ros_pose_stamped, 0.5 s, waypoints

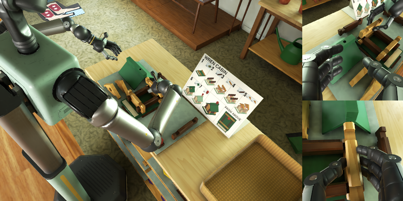R 582 -120 115, 36 59 -73, 93 -29 23, 17, tips 0 -17 144, 23 15 146, 0 17 147, -23 16 147. L 539 143 241, 42 -69 -59, -85 -52 0, 36, tips 0 28 145, 23 -26 147, 0 -26 147, -23 -26 147. Base. Camera -156 -684 1181, 48 38 -79, 64 -77 2
right_pose: {position: {x: 0.5822, y: -0.1197, z: 0.1155}, orientation: {x: -0.723, y: -0.584, z: -0.348, w: 0.125}}
right_gripper: {position: 0.0166}
right_thumb: {thumb_x: 0.0000, thumb_y: -0.0174, thumb_z: 0.1444}
right_index: {index_x: 0.0230, index_y: 0.0154, index_z: 0.1460}
right_middle: {middle_x: 0.0000, middle_y: 0.0168, middle_z: 0.1465}
right_ring: {ring_x: -0.0230, ring_y: 0.0160, ring_z: 0.1468}
left_pose: {position: {x: 0.5386, y: 0.1435, z: 0.2407}, orientation: {x: 0.776, y: -0.436, z: 0.396, w: 0.224}}
left_gripper: {position: 0.0359}
left_thumb: {thumb_x: 0.0000, thumb_y: 0.0275, thumb_z: 0.1448}
left_index: {index_x: 0.0230, index_y: -0.0258, index_z: 0.1466}
left_middle: {middle_x: 0.0000, middle_y: -0.0261, middle_z: 0.1468}
left_ring: {ring_x: -0.0230, ring_y: -0.0262, ring_z: 0.1467}
base: {forward: 0.0000, left: 0.0000, turn_left: 0.000}

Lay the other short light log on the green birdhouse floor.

right_pose: {position: {x: 0.5803, y: -0.1194, z: 0.1108}, orientation: {x: -0.708, y: -0.588, z: -0.374, w: 0.112}}
right_gripper: {position: 0.0014}
right_thumb: {thumb_x: 0.0000, thumb_y: -0.0003, thumb_z: 0.1373}
right_index: {index_x: 0.0230, index_y: 0.0074, index_z: 0.1431}
right_middle: {middle_x: 0.0000, middle_y: 0.0059, middle_z: 0.1426}
right_ring: {ring_x: -0.0230, ring_y: 0.0050, ring_z: 0.1428}
left_pose: {position: {x: 0.5387, y: 0.1434, z: 0.2406}, orientation: {x: 0.776, y: -0.436, z: 0.396, w: 0.225}}
left_thumb: {thumb_x: 0.0000, thumb_y: 0.0275, thumb_z: 0.1447}
left_index: {index_x: 0.0230, index_y: -0.0256, index_z: 0.1465}
left_middle: {middle_x: 0.0000, middle_y: -0.0261, middle_z: 0.1467}
left_ring: {ring_x: -0.0230, ring_y: -0.0254, ring_z: 0.1467}
base: {forward: 0.0001, left: -0.0002, turn_left: 0.000}
